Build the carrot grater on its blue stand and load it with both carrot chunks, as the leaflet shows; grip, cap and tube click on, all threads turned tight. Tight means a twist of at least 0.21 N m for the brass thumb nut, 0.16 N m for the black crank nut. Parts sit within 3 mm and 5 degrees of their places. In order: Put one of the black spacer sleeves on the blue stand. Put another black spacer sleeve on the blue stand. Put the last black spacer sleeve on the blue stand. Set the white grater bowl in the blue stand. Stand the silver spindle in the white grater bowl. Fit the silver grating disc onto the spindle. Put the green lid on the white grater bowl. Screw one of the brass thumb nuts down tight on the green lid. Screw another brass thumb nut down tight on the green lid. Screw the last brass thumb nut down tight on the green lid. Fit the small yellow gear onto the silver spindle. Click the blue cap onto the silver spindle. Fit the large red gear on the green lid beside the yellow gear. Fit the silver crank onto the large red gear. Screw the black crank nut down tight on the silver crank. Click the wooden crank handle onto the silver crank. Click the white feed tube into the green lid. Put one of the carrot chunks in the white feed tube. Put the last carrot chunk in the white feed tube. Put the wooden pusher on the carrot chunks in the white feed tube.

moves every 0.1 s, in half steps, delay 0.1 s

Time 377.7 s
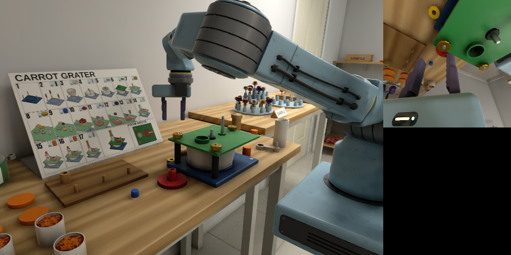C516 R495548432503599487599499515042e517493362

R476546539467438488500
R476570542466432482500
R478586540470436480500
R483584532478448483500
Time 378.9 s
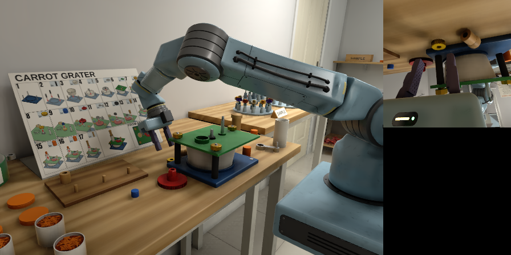C516 R489574445537587467566500575042e509503391

R517542478508502510500
R511532488e495522472
R504518493
R501508496
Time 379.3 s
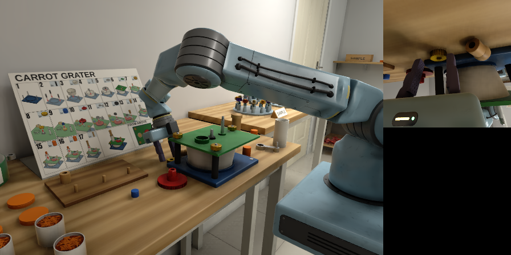C516 R492583441532590471567500574042e508507384

R500500500
R500500500500500500475
hold
hold
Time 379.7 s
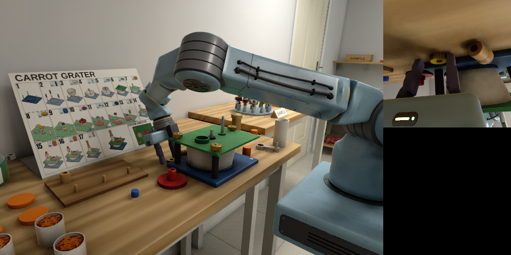C516 R492583440532590471567500574035e508507384

hold
hold
hold
hold
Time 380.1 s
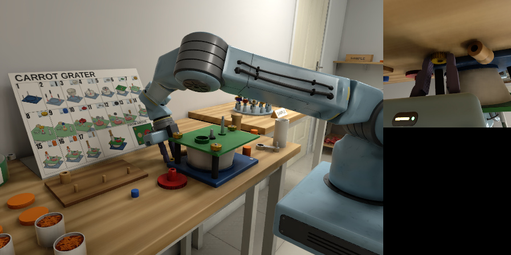C516 R492583440532590471567500574024e508507384

R500500500500500500490
hold
hold
hold
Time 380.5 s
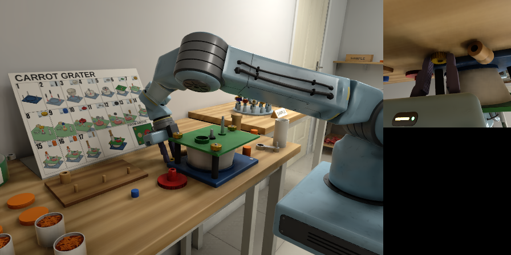C516 R492583440532590471567500574024e508507384

hold
R500470500
R502440501500498500500
R505414503500494500500
R510402507500490500500
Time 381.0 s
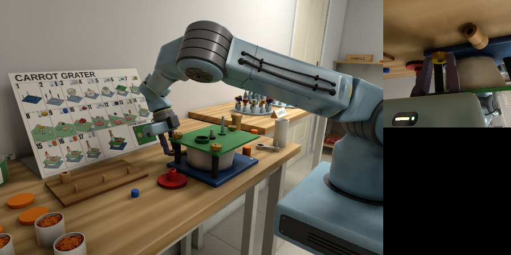C516 R492572441532590472565500576024e511499384

R520390513500476500500
R535388519500460500500
R551406525500436500500
R564432526501414498500
